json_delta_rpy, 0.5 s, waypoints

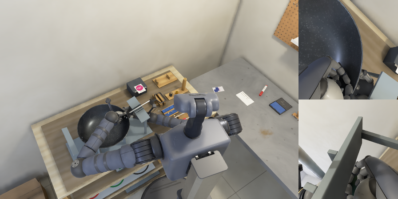R 487 216 176, -38 82 44, 91 41 3, 0, tips 16 36 106, 19 54 108, 6 44 66, -10 42 59, -21 40 54. L 486 213 178, 31 -81 -50, -40 -59 70, 0, tips 18 -36 106, 19 -54 108, 7 -44 64, -10 -42 57, -22 -41 52. Base. Camera -417 386 1478, 58 -22 -78, -33 -94 2

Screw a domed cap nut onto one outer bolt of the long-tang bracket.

{"right": {"position": {"x": -0.3, "y": 0.3, "z": 1.2}, "thumb": {"thumb_x": 2.0, "thumb_y": 4.5, "thumb_z": -1.4}, "index": {"index_x": 0.0, "index_y": -5.3, "index_z": -2.0}, "middle": {"middle_x": 0.0, "middle_y": 0.4, "middle_z": -2.7}, "ring": {"ring_x": 0.0, "ring_y": 1.1, "ring_z": -2.4}, "little": {"little_x": 0.0, "little_y": 1.2, "little_z": -2.1}}, "left": {"position": {"x": -0.3, "y": 0.1, "z": -0.1}, "rotation": {"roll": 10.3, "pitch": -20.6, "yaw": -14.2}, "thumb": {"thumb_x": -0.3, "thumb_y": -3.4, "thumb_z": -1.3}, "index": {"index_x": 1.0, "index_y": 3.9, "index_z": -3.0}, "middle": {"middle_x": 0.0, "middle_y": 0.0, "middle_z": 1.7}, "ring": {"ring_x": 0.1, "ring_y": 0.2, "ring_z": 1.7}, "little": {"little_x": 0.3, "little_y": 0.0, "little_z": 0.0}}}
